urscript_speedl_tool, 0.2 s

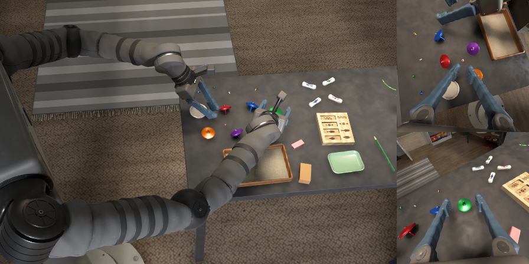R 273 1187 899, 30 57 76, 93 0 -37, 65. L 62 1169 874, 56 82 -15, -26 0 -96, 15. Camera 1235, 1 83 56, 100 -1 0

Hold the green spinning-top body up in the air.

speedl(in_tool([-0.039, -0.002, 0.066, 0.00, 0.00, 0.00]), a=5) # right
rq_move(120) # right
speedl(in_tool([0.000, 0.000, 0.000, 0.00, 0.00, 0.00]), a=5) # left
rq_move(223) # left
